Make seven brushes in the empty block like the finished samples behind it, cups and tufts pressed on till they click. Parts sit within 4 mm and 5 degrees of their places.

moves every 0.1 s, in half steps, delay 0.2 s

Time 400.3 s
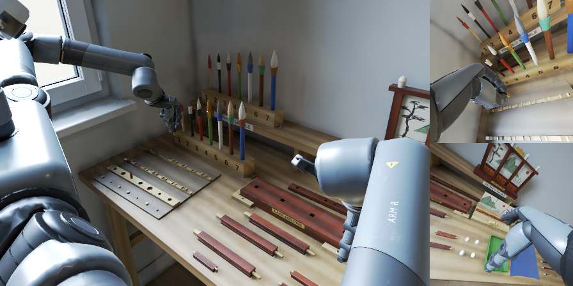C530 R560612363500600501587500550096t517487622i529606623m506607625r482607621e505564268 L457634528498600501462500407001t517462623i525442624m506445624r486457556e372550479

L517452590495498482500t502487495i499508497m500505497
L519458591495498482500t502486495i499509497
L519470587495498485500
L519496563497498491500m500505498
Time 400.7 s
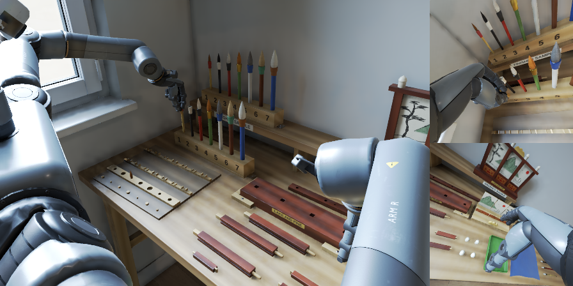C530 R560612363500600501587500550096t517487622i529606623m506607625r482607621e505564268 L462624548511599496463500407001t517461623i525442624m506446624r486457556e377551481

L516520537
L509520515501500498500
hold
L499500497
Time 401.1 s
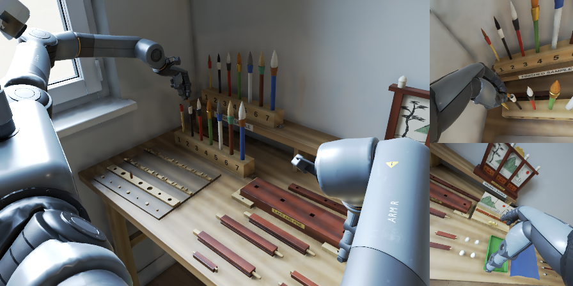C530 R560612363500600500587500550096t517487622i529606623m506607625r482607621e505564268 L466624560516598493464499407001t517461623i525442625m506446624r486457556e384555484

hold
hold
hold
hold
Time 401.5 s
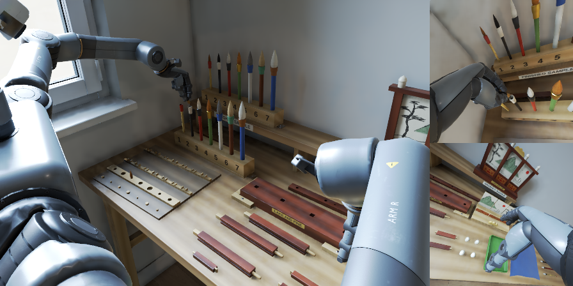C530 R560612363500600501587500550096t517487622i529606623m506607625r482607621e505564268 L466625560517598494464500407001t517461623i525442625m506446624r486457556e384555484

hold
L504504493502498504500
L508510491503496507500e513492502
L509512494
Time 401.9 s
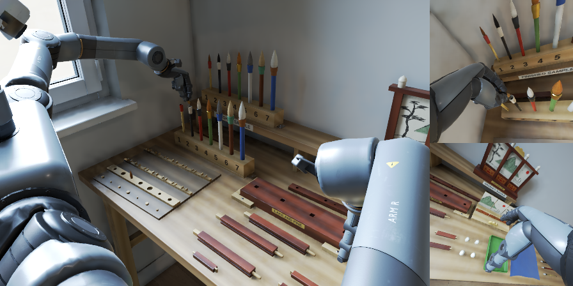C530 R560612363500600500587500550096t517487622i529606623m506607625r482607621e505564268 L466625560516598494464500407001t517461623i525442625m506446624r486457556e384555484

L504508498502500501500
L492506502
L488502504501500503500
L497500501505500515500
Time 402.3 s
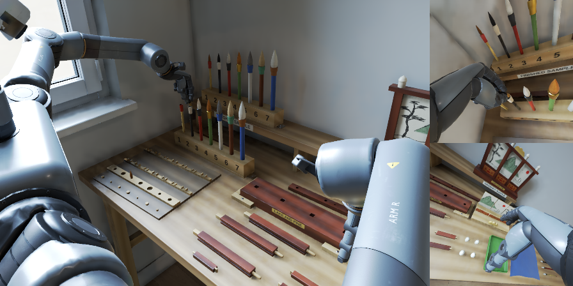C530 R560612363500600500587500550096t517487622i529606623m506607625r482607621e505564268 L467627558514599496465501406001t517461623i525442625m506446624r486457556e385554484

L511500495510502528500
L518500495515502536500
L518502495515500539500
L516504494514500538500
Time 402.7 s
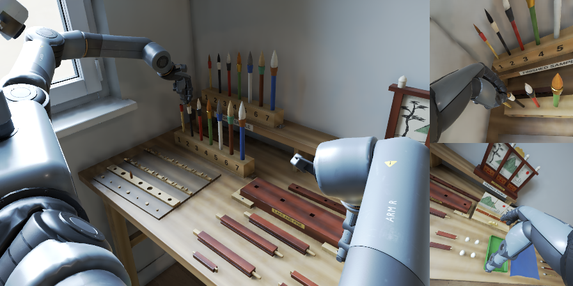C530 R560612363500600500587500550096t517487622i529606623m506607625r482607621e505564268 L466627559500600501465501406001t517461623i525442625m506446624r486457556e390553485

L516504494513500535500
L509502497507500522500
Li499510496m500504498
L498500499502500501500
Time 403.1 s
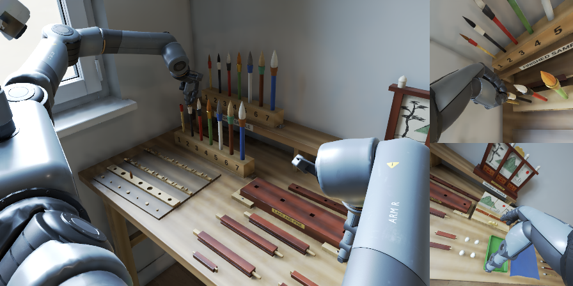C530 R560612363500600500587500550096t517487622i529606623m506607625r482607621e505564268 L469627558474596511464501407001t517461623i525442625m506446624r486457556e400553486

hold
hold
hold
L502504501t502483494i499512496m500506498
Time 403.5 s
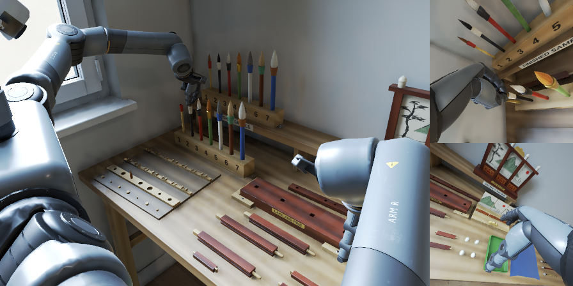C530 R560612363500600500587500550096t517487622i529606623m506607625r482607621e505564268 L469627558473596512464501407001t517461623i524442624m506446624r486457556e400553486

L500510500t504473488i499517493m500511495r500500501
L500512500t505470485i499518492m500512493
L499512502i498519492m500513493
L497516501
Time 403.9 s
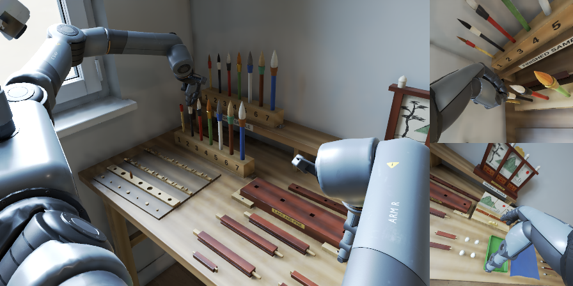C530 R560612363500600501587500550096t517487622i529606623m506607625r482607621e505564268 L469629558473596511464501407000t517460623i524442624m506447624r486457557e401553486

L497522501t505472486i498520491m500509495r500500499
L496526502i498521490
L495532504
L495538504
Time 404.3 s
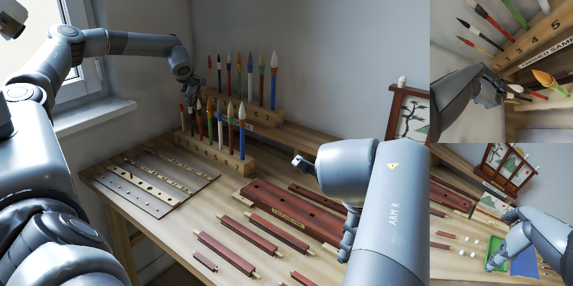C530 R560612363500600501587500550096t517487622i529606623m506607625r482607621e505564268 L469629558474596512464502407000t516458622i525442625m506450622r486457557e401554486

L495540504t505471485i499517493m500509494
hold
hold
L494540506495500504500
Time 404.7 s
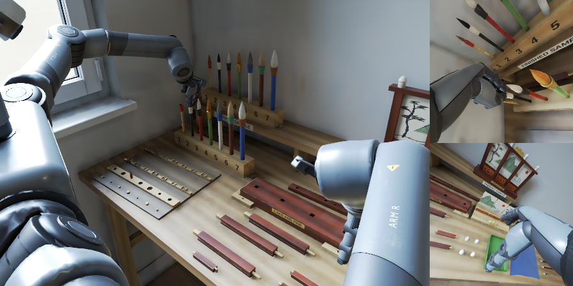C530 R560611362500600501587499550096t517487622i529606623m506607625r482607621e505564268 L469630558475596513464503407000t516458622i524442624m506450621r486457556e401554486

hold
hold
L494530506t504478490i499513495m500507496
L494522506t501492498i500505499m500503499
L495514504t500501500i500499500m500499500
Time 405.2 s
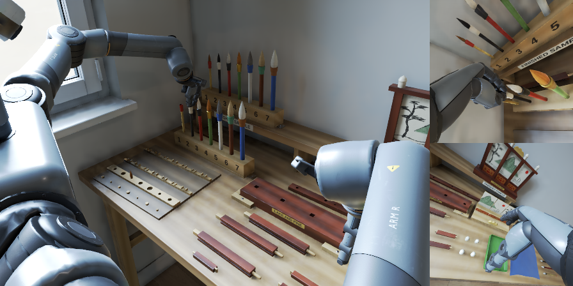C530 R560612362500600501587499550096t517487622i529606623m506607625r482607621e505564268 L470630558475596513464503407000t516458622i525442624m506450621r486457556e401554486

L496508502t500501500
L497504501t500501500i500499500m500498500
L497498501t500501499i500499499m500497500
Lt500505499i500496499m500492501r500501502
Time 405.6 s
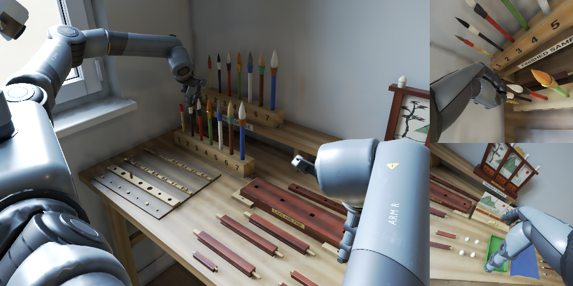C530 R560612363500600501587500550096t517487622i529606623m506607625r482607621e505564268 L469630558474596512464501407000t516461623i525439625m506450621r486457556e401554486

Lt500508500i500496499m500489502r500501505
Li500497500m500488503r500501505
Lt501504501i500500501m500494502r500501505
Li500503500m500499501r500501505
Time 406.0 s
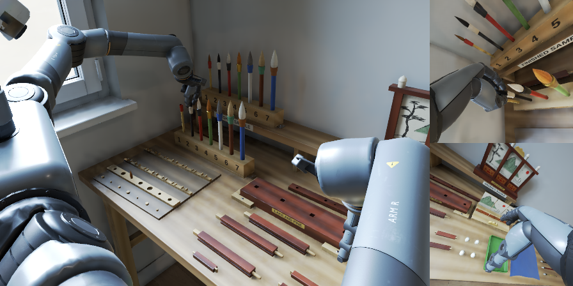C530 R560612363500600501587500550096t517487622i529606623m506607625r482607621e505564268 L469629558473596511464501407013t516467622i525435624m506440623r487458559e401553486

Li500503500m500501501r500501505
hold
L500496500
L500474500
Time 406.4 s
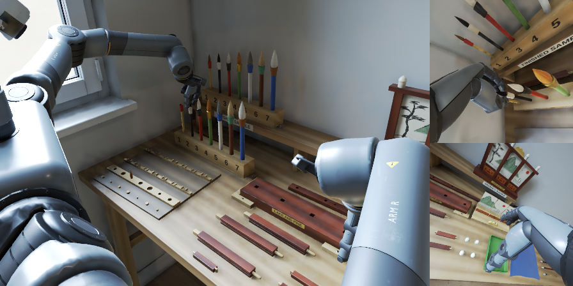C530 R560612363500600500587500550096t517487622i529606623m506607625r482607621e505564268 L469629558473596511464501407016t517469623i525437624m506437624r487460566e401553486

L498446499
L494418494
L485406483t500499500i500502500m500502500e469466489
L464436460502502501500t500498500i500501500m500502499
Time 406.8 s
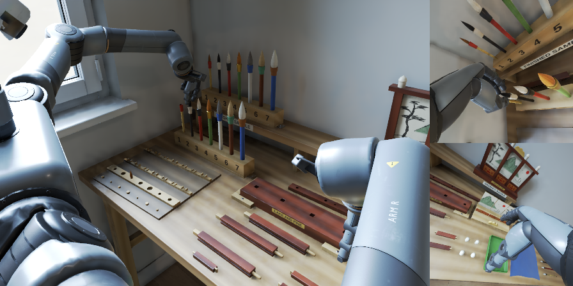C530 R560612363500600500587500550096t517487622i529606623m506607625r482607621e505564268 L469622558473596511464501407016t517469623i525437624m506437625r487460567e398551485

L444484439501502503500t501488496i500506498m500507497r500500498
L437530432499502502500t500500501i500500501m500501500r500500501
L440558434499502502500t501492498i500505499m500504499r500500499
L441574437498502503500t499505502i500499501m500497502r500500501
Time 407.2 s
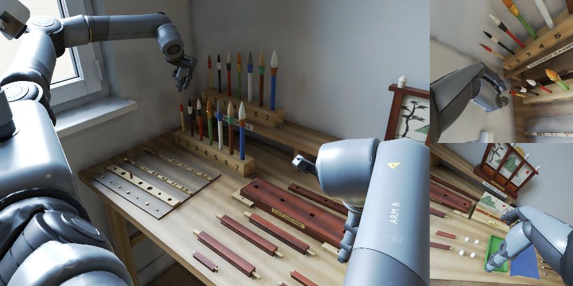C530 R560612363500600501587500550096t517487622i529606623m506607625r482607621e505564268 L460611549473595512463502407005t517463622i525440624m506442623r487460566e383547482

L444574437498502503500i500499500
L442572435m500497501
L442570435501502503500
L442570435
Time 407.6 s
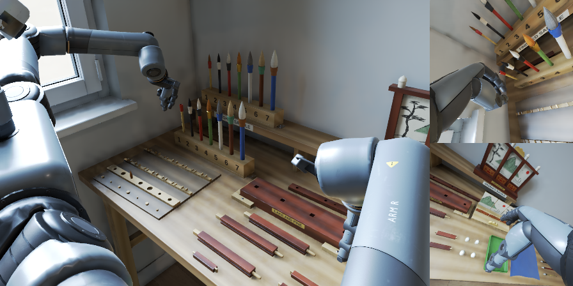C530 R560612363500600500587500550096t517487622i529606623m506607625r482607621e505564268 L448626535472595513461501408010t517466623i525440624m506440625r487460566e371549478

L442572435498502503500
L441572437
L442572438499502502500
L442572436501502503500e479508488
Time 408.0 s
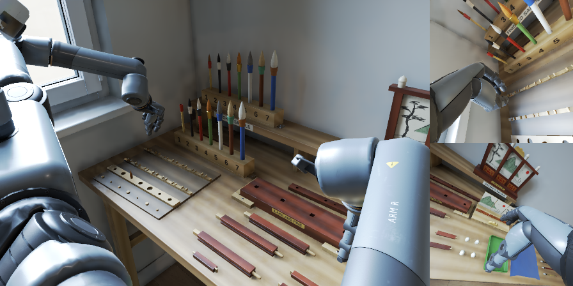C530 R560612363500600501587500550096t517487622i529606623m506607625r482607621e505564268 L435642521470595513460500408011t516467623i525439624m506439625r487460567e363550474

L445568438
L458552451499500502500
L468540465
L483520482
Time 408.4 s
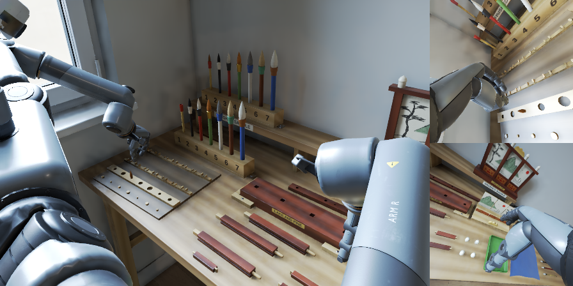C530 R560612363500600501587500550096t517487622i529606623m506607625r482607621e505564268 L423656507470594514459500409012t516467623i525439624m506439625r487460567e360551472

hold
hold
hold
hold
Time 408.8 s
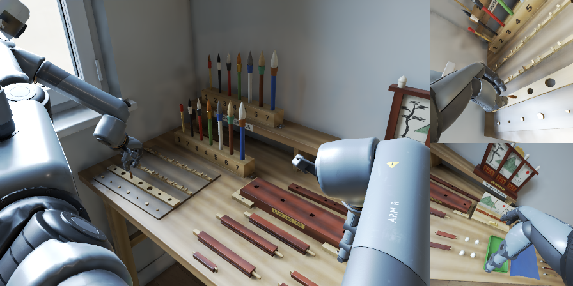C530 R560612363500600501587500550096t517487622i529606623m506607625r482607621e505564268 L420660504469594514459500409012t516467623i525439624m506439625r487460567e360551472

L498520499
L495536497
L497540498
L498534499t500497500i500502500m500503500
L498520499t500495500i500505500m500505500
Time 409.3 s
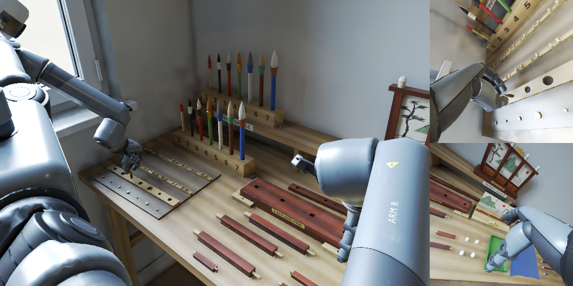C530 R560612363500600501587500550096t517487622i529606623m506607625r482607621e505564268 L419664504469594514459500409012t516467623i525439624m506439625r487460567e365551475

L498508499m500505500
Lt500495500i500505500m500505500
Lt500497500i500502500m500505500
Lt501497499i500502499m500501499
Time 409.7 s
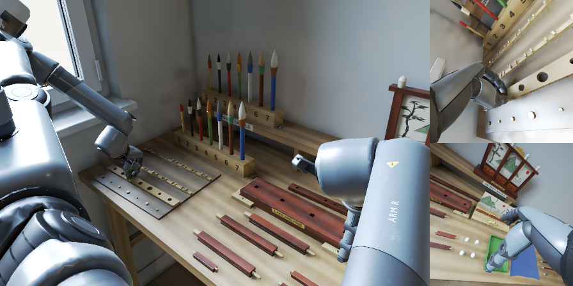C530 R560612363500600500587500550096t517487622i529606623m506607625r482607621e505564268 L419668504469594514459500409003t516463624i524443625m506444625r487460567e368552477

Lt501492497i500504498m500502498r500500498
Lt502489496i500506498m500503498r500500497
Lm500503498
L500496500t501491497i499507498m500504498r500500497
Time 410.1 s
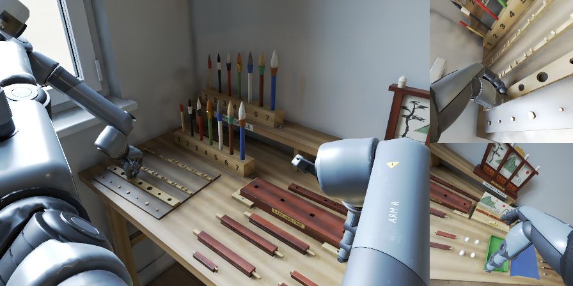C530 R560612363500600500587500550096t517487622i529606623m506607625r482607621e505564268 L419668504469594514459500409000t517461623i524444625m506446624r487460566e367552477

L501474503r500500497
L504450508
L516436530497500493500r500500497
L529432557497498486500
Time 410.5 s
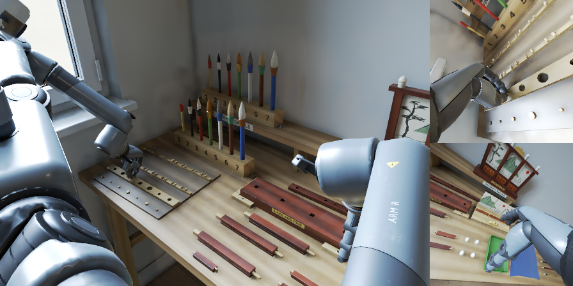C530 R560612363500600500587500550096t517487622i529606623m506607625r482607621e505564268 L419665504469594514459500409000t517460623i524444625m506446624r487459562e363551474

L540436577495496482500t501490497r500499497
L546444583493496481500t501491497
L548446584494496480500r500499498
L547446586494494480500r500499498
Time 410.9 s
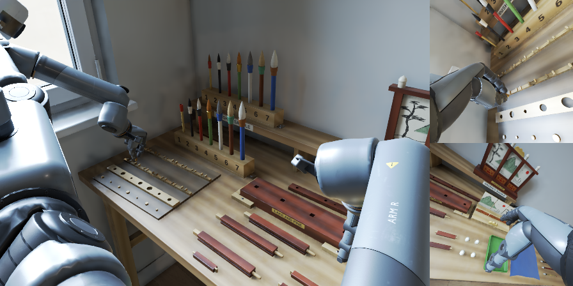C530 R560612363500600501587500550096t517487622i529606623m506607625r482607621e505564268 L426651516478597510461501408000t516460623i524444625m506446624r487459559e358550470

L545446585494494480500
L545448585494496480500
L545448585494496480500
L545448585494494480500r500499500
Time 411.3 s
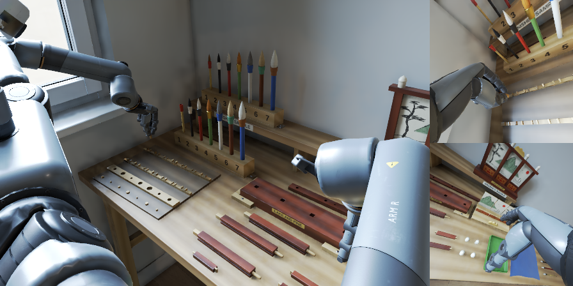C530 R560612363500600501587500550096t517487622i529606623m506607625r482607621e505564268 L437640534492600504465501406000t516460623i524444625m506446624r486458556e363550474

L544446582494494480500t501489496i499508497m500504498
L544448582493494481500t502488496m500505498
L543454583493496481500t502487495i499509496
L543464581495496482500
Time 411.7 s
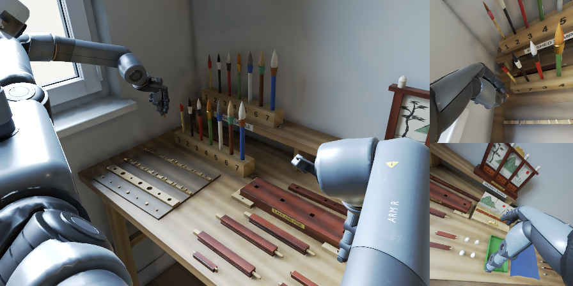C530 R560612363500600501587500550096t517487622i529606623m506607625r482607621e505564268 L447629552507600498469501405000t516460623i524444625m506446624r486457556e372550479

L534492561499496487500m500505498e553510521
L524518537500496493500e543508514
L512518518e522510507
Le507508504
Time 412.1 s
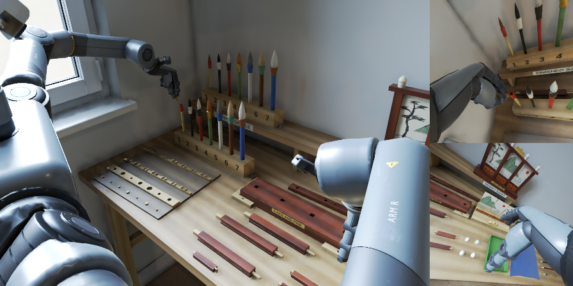C530 R560612363500600500587500550096t517487622i529606623m506607625r482607621e505564268 L456625567517598495471500404000t516460623i524445624m506447624r486457556e384553484

L498502499t501492498i499507498m500503499
hold
hold
Lt501491497
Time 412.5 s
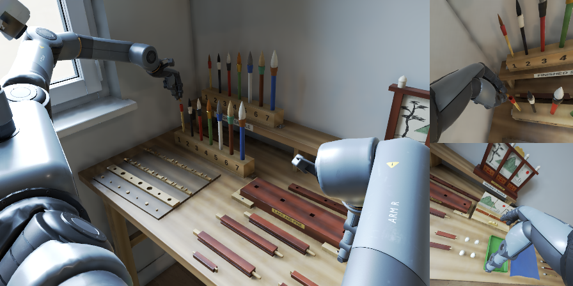C530 R560612363500600500587500550096t517487622i529606623m506607625r482607621e505564268 L457627568518598495472501404000t516460623i524445625m506447624r486457556e385554484

hold
hold
L505504496499500502500
L509508494499500504500
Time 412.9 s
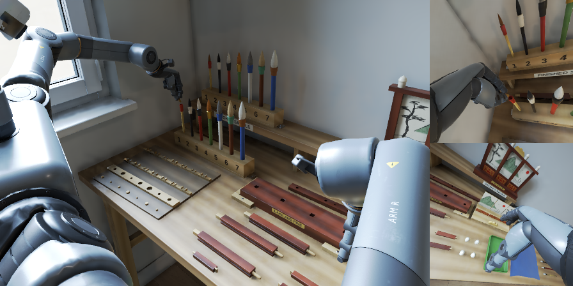C530 R560612363500600500587500550096t517487622i529606623m506607625r482607621e505564268 L457627568518598495472501404000t516461623i524445625m506447624r486457556e385554484

L508510496499500504500
L503508499
L494506501
L492502502501500503500
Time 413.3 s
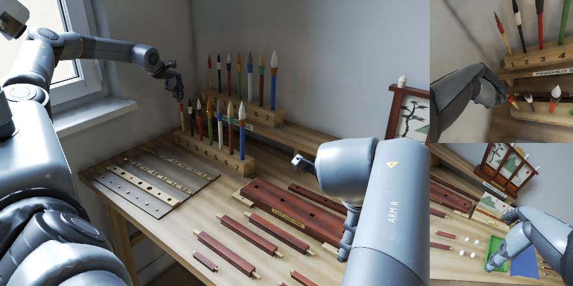C530 R560612363500600501587500550096t517487622i529606623m506607625r482607621e505564268 L458628568515599495472499404000t516461623i524445625m506447624r486457556e386554485

L498500499505500515500
L509500497507500529500
L516500494509502537500t501490496
L518502495511502538500
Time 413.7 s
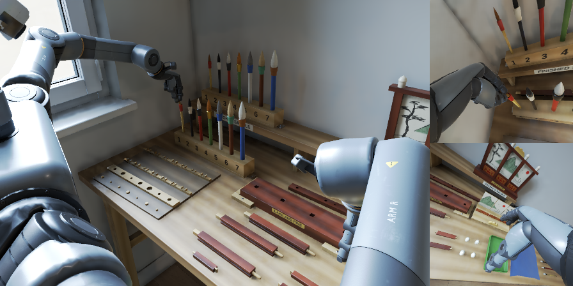C530 R560611363500600500587500550096t517487622i529606623m506607625r482607621e505564268 L457629568508600497472499404000t516461623i524445625m506447624r486457556e389553485

L517504497511500538500t502489496i499508497m500504498e561486502
L514504497510500535500t502487495m500505497
L509500497507500522500i499509496
Lt502489496i499508497m500504498
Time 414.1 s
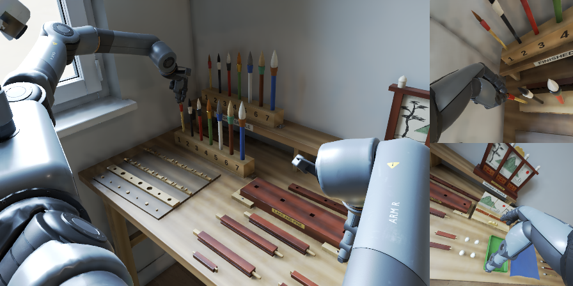C530 R560612363500600500587500550096t517487622i529606623m506607625r482607621e505564268 L460629568480598505471499404000t516460623i524445625m506447624r486457556e401550485

L500500500t501492497i500507497m500502499
hold
hold
Lt502491497i500506498
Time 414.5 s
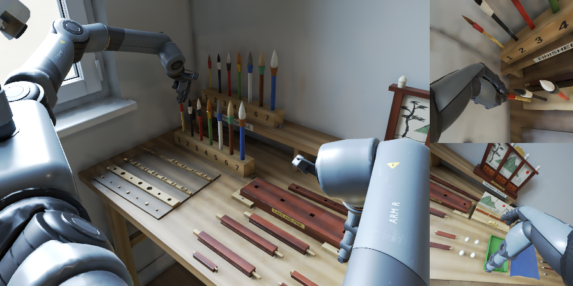C530 R560612363500600501587500550096t517487622i529606623m506607625r482607621e505564268 L460629567474596507471499404000t516461623i524445624m506447624r486457556e403550485

Lt502487496i499508497m500504498
L500506500t503482493i499510496m500507497
L500512500i499511496
L499514502i499512495
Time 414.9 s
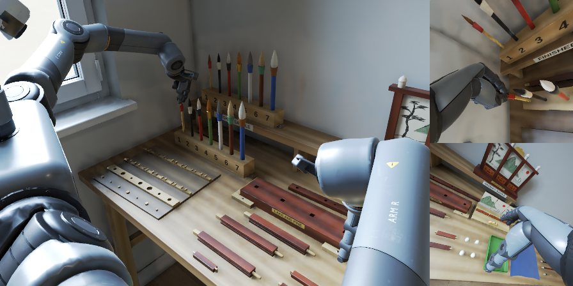C530 R560612363500600501587500550096t517487622i529606623m506607625r482607621e505564268 L460629567474596507471499404000t516460623i524445624m506447624r486457556e403550485

L499512502
L497518501t503481492i499513494m500507496
L496524502t503478491i499514494m500508496
L495528504t504476489i499515493m500508496
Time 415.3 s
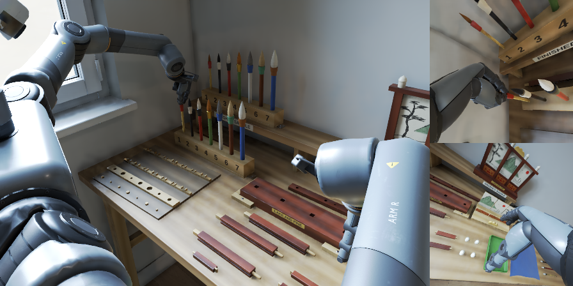C530 R560612363500600501587500550096t517487622i529606623m506607625r482607621e505564268 L460631567475596507471500404000t516459623i524445624m506448624r486457556e404551486

L495534504t504475488i499513494m500510494
L493540503
L493542503
L492542504
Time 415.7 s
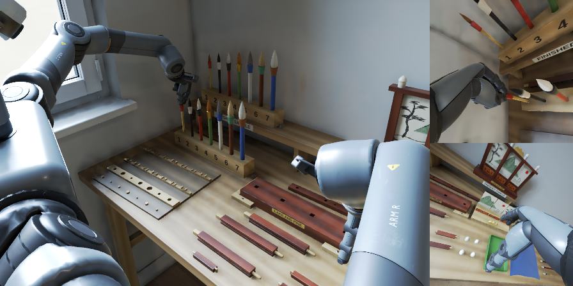C530 R560612362500600501587499550096t517487622i529606623m506607625r482607621e505564268 L461631567476597509471501404000t516459622i524446624m506449623r486457556e404552486

hold
hold
L492534504m500509495
L493524503t504480491i499511496m500506496r500501501
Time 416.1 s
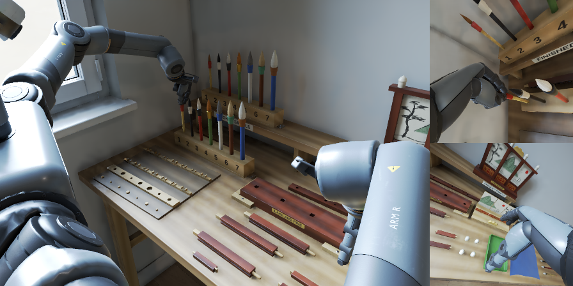C530 R560612362500600501587499550096t517487622i529606623m506607625r482607621e505564268 L461631567476597509471502404000t515459622i524445624m506450622r486457556e404552486

L493516503t502494497i500503499m500498500r500501505
L496510502t501507501i500495501m500491502r500502509
L496504502t501510502i501494501m500489502r500501507
L497502501t501510502i501493501m500489502r500501505
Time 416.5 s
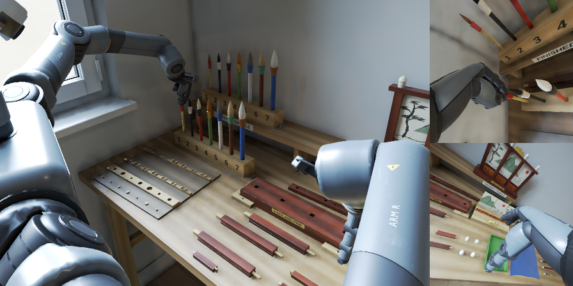C530 R560612363500600501587500550096t517487622i529606623m506607625r482607621e505564268 L460631567475597508471501404000t516459622i524444624m506448623r487458559e403551486

L498498499t500506501m500491502r500501503
Lt500501500i500499500m500498500
Lm500501500
L500500500
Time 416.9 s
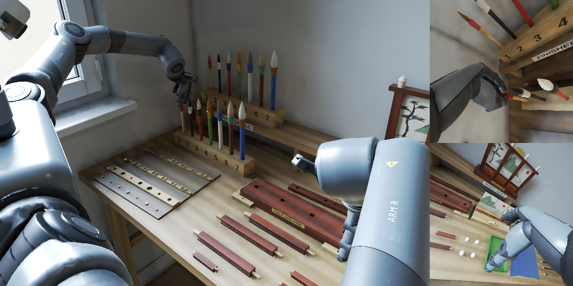C530 R560612364500600500587500550096t517487622i529606623m506607625r482607621e505564268 L460631568474596507471499404016t517469624i525437625m506436625r487460566e403551486

hold
Lm500501500
hold
L498488499
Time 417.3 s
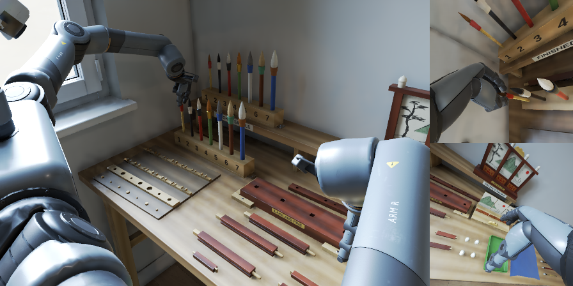C530 R560612363500600500587500550096t517487622i529606623m506607625r482607621e505564268 L460631568474596507471499404014t517468624i525438625m506438625r487460567e403551486

L498464499
L496444488498500499500t500504500i500496500m500496500
L490438457497500493500t500510500i501491500m500490500
L482446429498500489500t500513500i501488500m500487500
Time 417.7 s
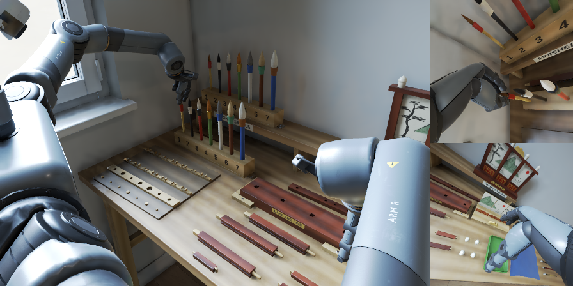C530 R560612363500600500587500550096t517487622i529606623m506607625r482607621e505564268 L460626567474596507471499404014t517468624i525438625m506438625r487460567e400549485

L476466405496500488500
L473484391495500485500
L473492389494502484500
L474492390494502484500
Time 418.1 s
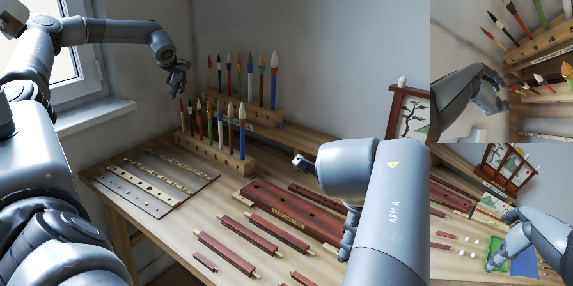C530 R560612363500600501587500550096t517487622i529606623m506607625r482607621e505564268 L457617551483598505471500404038t517480624i526426625m506425625r487460567e380545481

L474492390493500486500
L476494398493500486500e423538464
L479496419493500488500
L487498446496500492500
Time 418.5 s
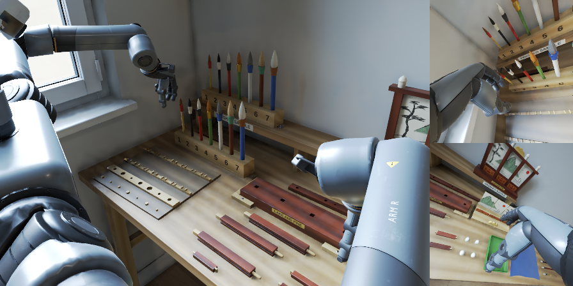C530 R560612363500600500587500550096t517487622i529606623m506607625r482607621e505564268 L452615527495600502471501404040t517481624i526425625m506425625r487460567e361552473

L494500477
L499500494
hold
hold
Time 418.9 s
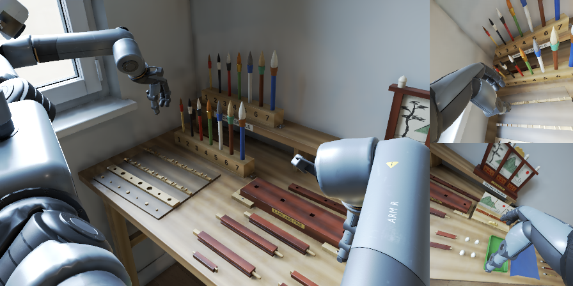C530 R560612363500600501587500550096t517487622i529606623m506607625r482607621e505564268 L450614518500600501471501404040t517481624i526425625m506425625r487460567e356555470

hold
hold
hold
hold
